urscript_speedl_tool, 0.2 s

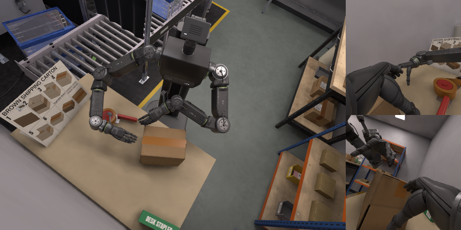R -58 1047 412, 73 68 -2, 59 -65 -48, 81, tips 13 -11 103, 18 90 104, 3 90 105, -11 90 102, -23 86 86. L 13 970 510, -57 80 17, 56 24 79, 81, tips 12 10 103, 18 -89 104, 3 -89 105, -11 -90 103, -23 -85 87. Base. Camera 1972, 16 87 47, 98 -18 0

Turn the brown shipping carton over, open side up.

speedl(in_tool([-0.001, -0.013, 0.015, -0.03, -0.04, 0.05]), a=5) # right
rq_move(2) # right
set_thumb([0.000, 0.000, 0.000]) # right
set_index([0.000, 0.000, 0.000]) # right
set_middle([0.000, 0.000, 0.000]) # right
set_ring([0.000, 0.000, 0.000]) # right
set_little([0.000, 0.000, 0.000]) # right
speedl(in_tool([-0.162, 0.015, -0.210, -0.09, 0.07, 0.03]), a=5) # left
rq_move(0) # left
set_thumb([0.000, 0.000, 0.000]) # left
set_index([0.000, 0.000, 0.000]) # left
set_middle([0.000, 0.000, 0.000]) # left
set_ring([0.000, 0.000, 0.000]) # left
set_little([0.000, 0.000, 0.000]) # left
set_base([0.000, 0.000, 0.00])
